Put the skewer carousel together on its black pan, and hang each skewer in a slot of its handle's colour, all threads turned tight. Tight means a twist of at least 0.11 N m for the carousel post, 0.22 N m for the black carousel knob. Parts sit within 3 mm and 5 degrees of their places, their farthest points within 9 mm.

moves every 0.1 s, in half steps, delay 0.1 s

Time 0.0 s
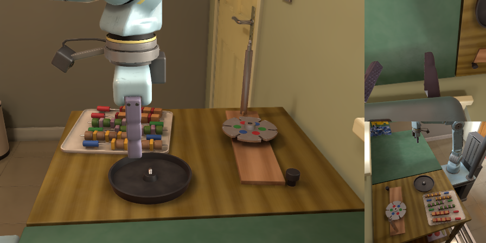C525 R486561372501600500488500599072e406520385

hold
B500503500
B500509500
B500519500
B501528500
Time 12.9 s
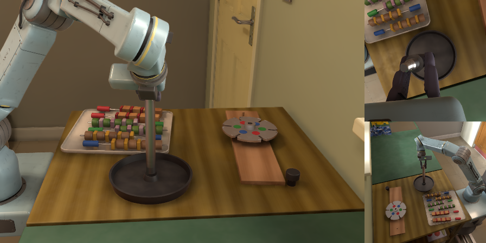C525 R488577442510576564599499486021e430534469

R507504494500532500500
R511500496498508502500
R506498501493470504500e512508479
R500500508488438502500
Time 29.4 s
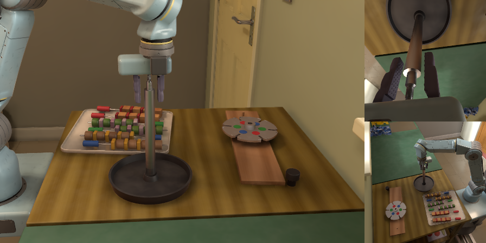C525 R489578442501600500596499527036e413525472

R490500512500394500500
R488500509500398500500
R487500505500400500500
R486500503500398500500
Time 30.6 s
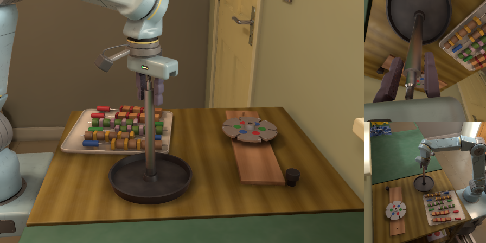C525 R482578443500600500415500553036e404522467

R497500486502402500500
R499500486502404500500
R506500489500416498500
R509500494500434498481
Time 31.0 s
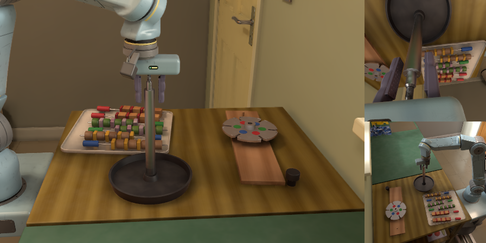C525 R481578440500600500401500483036e404522464

R508500498500464500500
R506500501
hold
R502500502500500500500
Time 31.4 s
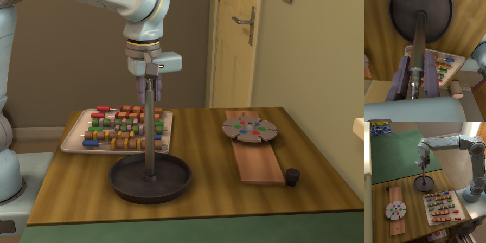C525 R483578439500600500411500454022e405523463

hold
R500500502500500500492
R500500502500506500500
R501500504500532500500
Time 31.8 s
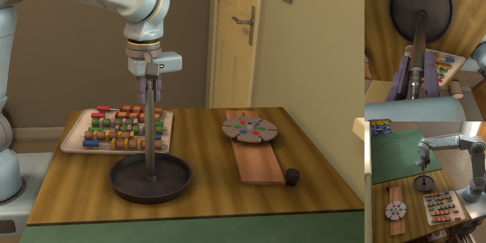C525 R483578439500600500411500454022e405523463

R499500506500560500500
R500500508500580500500
R500500508500592500500
R502500510500596500500
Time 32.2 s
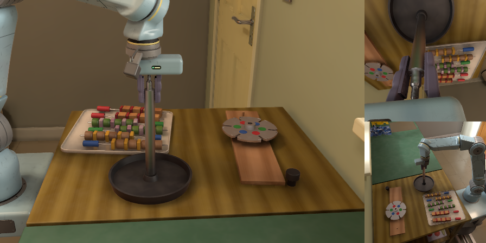C525 R483578441500600500400500501021e405523464

R504500509500596500500
R506500507500598500500
R506500507500598500500
R508500507500596500500
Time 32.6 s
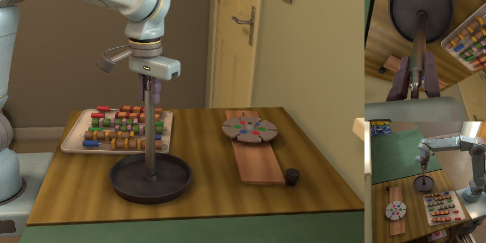C525 R483578442501600500427500568021e406523466

R509500504500598500500
R509500502500602500500
R508500500500602500500
R510500500500602500500
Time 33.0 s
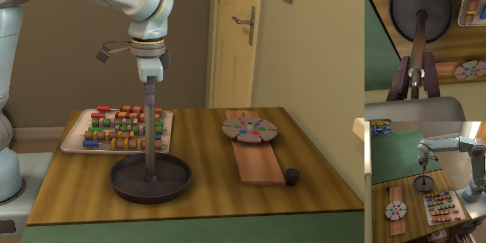C525 R485578443501600500493500600021e407523468

R510500498500602500500
R507500496500600500500
R507500494500602500500
R507500492500606500500
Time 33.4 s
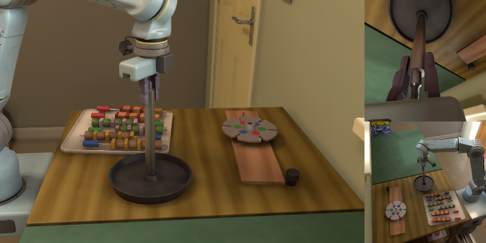C525 R487578443501600500564499577021e410524470

R504502491500606500500
R502502491500606500500
R500504492500606500500
R498504490500606500500
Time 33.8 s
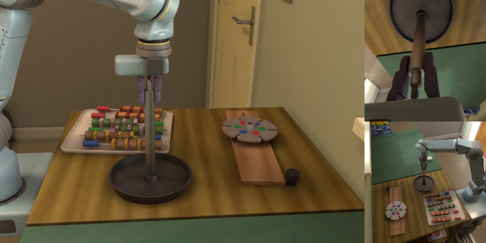C525 R488578441501600499600499507021e412525472

R496506491500608500500
R494508493500608500500
R494508493500606500500
R493508495500606500500
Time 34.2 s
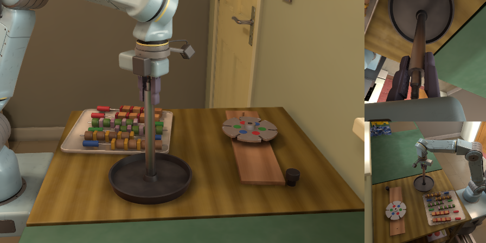C525 R487578439501600499574499432021e414525474

R491510496500608500500e507502523
R491510498500606500500
R492510500500604500500
R492510502500590500500
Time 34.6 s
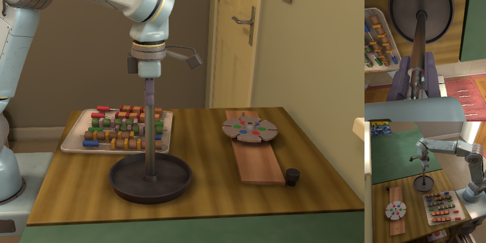C525 R485578438500600500502500400021e415526479

R495510503500570500500
R496510503500540500500
R500510502500514500500
hold
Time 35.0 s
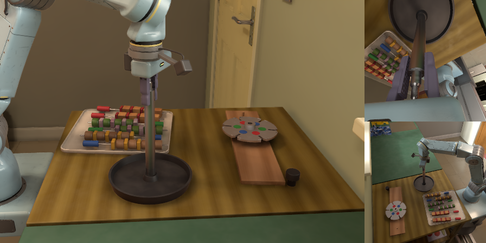C525 R484578438500600500460500408021e415526482

hold
R498510502500516500500
R498512502500534500500
R496512503500540500500
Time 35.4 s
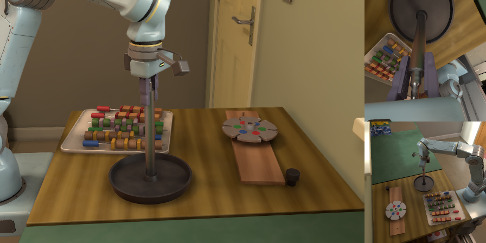C525 R484578438500600500451500413021e415526482

R496512503500542500500
R498512502500542502500
R498512502500538502500
R498512502500524500500e508506517
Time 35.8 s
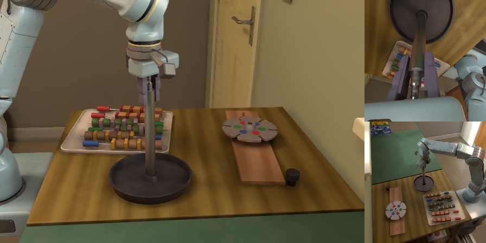C525 R483578439500600500427500432021e416527484

Re506504511
hold
hold
R500512500498498502514
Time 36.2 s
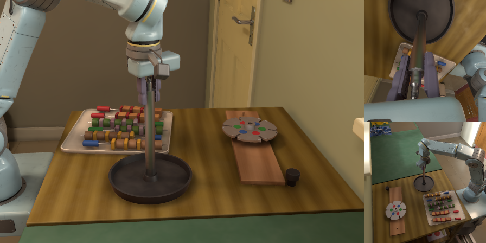C525 R483578439501600500422501438021e417527486

hold
R500506502500498500500
R500502502
R499498496500484500500
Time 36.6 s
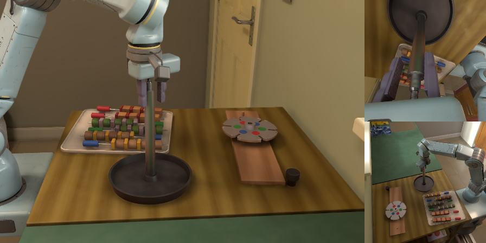C525 R483580439500600500422500437036e417527487

R498494490500456500500
R500492488500428500500
R506494489500408500500
R515498493500398500500
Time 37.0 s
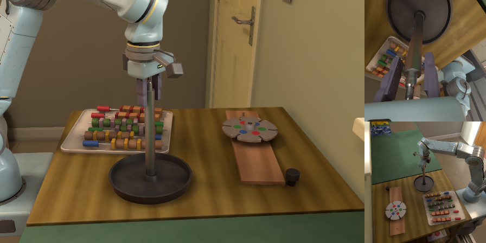C525 R483579437500600500453500412036e416526483

R516500497500394500500
R515502501500392500500
R515500503500392500500
R516500507500394500500
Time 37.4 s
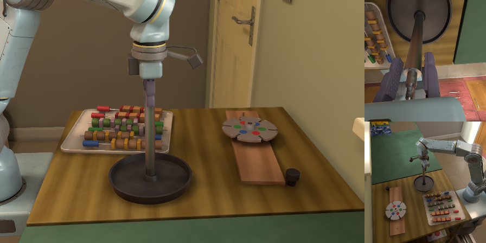C525 R486578437501600499531499405036e415526478

R512502510500394500500
R511500512500392500500
R507500513500392500500
R505500513500396500500
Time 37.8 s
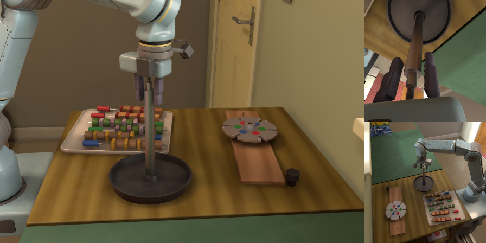C525 R489578439501600499591499458036e415526475

R499500513500410500500
R494500509500430500481
R491500506500460500500
R494502499500490500500
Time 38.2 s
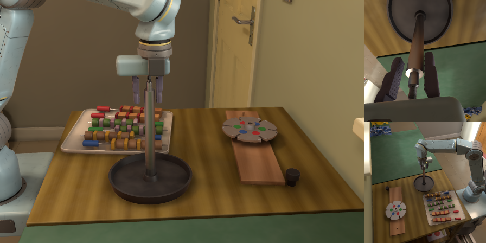C525 R489578441502600500598498518030e413525473

R497506496500524500500
R499510494500550502500
R498510492500572502500
R498510492500588500492
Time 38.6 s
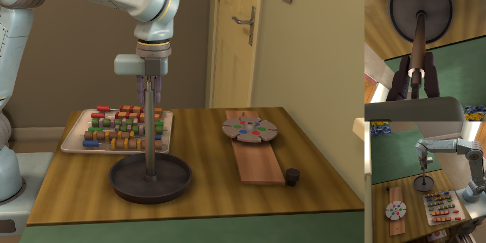C525 R488578441501600500600499496022e413525473

R496510493500582500500
R497510495500564500500
R497510496500538500500
hold
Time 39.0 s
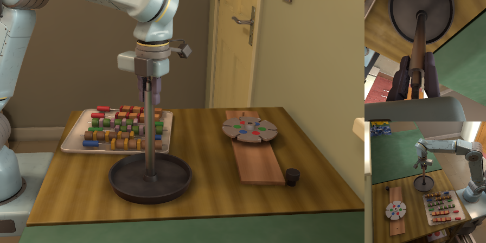C525 R488578439501600499584499446021e414525475

hold
hold
hold
R498510498500526500500
R495512497500552500500
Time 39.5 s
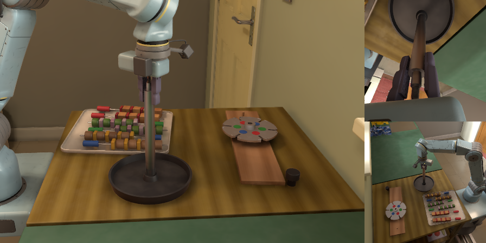C525 R488578439501600499582499443021e414525475

R493512495500574500500
R493512495500588500500
R493512497500582500500
R494512499500562500500
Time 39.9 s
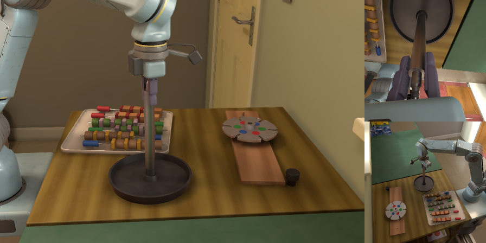C525 R486579438501600500539499408021e415525477

R496512499500538500500
hold
hold
R496512501500526500500
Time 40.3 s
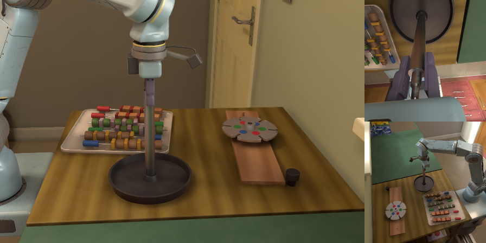C525 R486579438500600500517500402021e415526478

R494512501500552500500
R492512502500574500500
R492512502500586500500
R493512504500580500500
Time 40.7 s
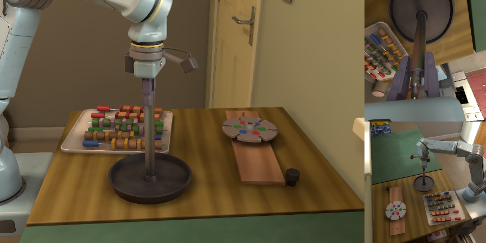C525 R485579438500600500476500403021e415526480

R495512503500564500500
R496512503500536500500
hold
hold
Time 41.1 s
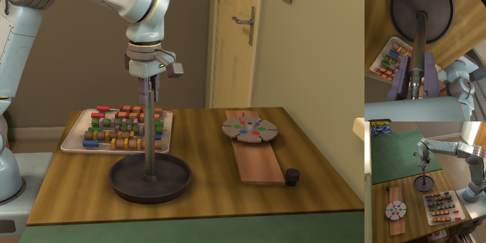C525 R484579438501600500442500418021e415526483

R500512502500502502514
hold
R500506502
hold
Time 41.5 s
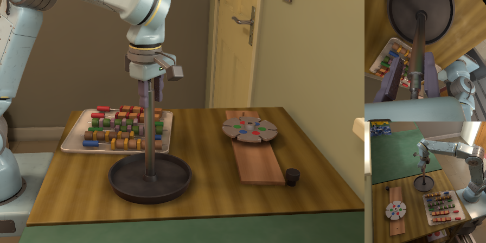C525 R484580438500600500442500419036e416526483

R500502500500498498500
R499496494500478498500
R500492490498454500500
R504494489498432500500
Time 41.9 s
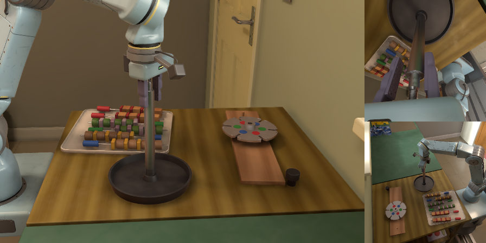C525 R483579438500600500452500412036e415526482

R509498494500416500500
R514500497500410500500
R514500499500410500500
R513500503500410500500
